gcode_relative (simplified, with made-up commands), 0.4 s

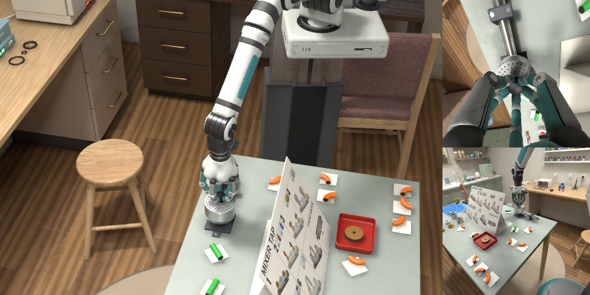R 582 -320 121, 0 0 -100, 99 15 0, 22, tips 0 -19 147, 18 -6 146, 11 15 146, -11 15 147, -19 -6 146. Base. Camera 1908 -345 1419, -76 2 -65, 2 100 0

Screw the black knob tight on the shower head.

G91 G1 X-0.1 Y-0.5 Z-1.0 A0.2 B0.0 C-45.3 S7.1
M100 (middle) 0.1 -1.0 -0.6
